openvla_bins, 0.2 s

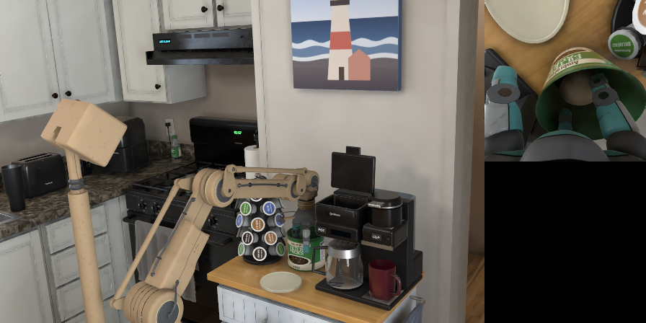R 229 273 1925, 6 97 24, 17 -25 95, 98, tips 0 -82 119, 46 26 128, -38 22 128. Camera 1737, -6 -97 -25

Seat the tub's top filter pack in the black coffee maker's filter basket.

128 128 128 128 128 128 196 128 128 128 128 128 128 126 129 128
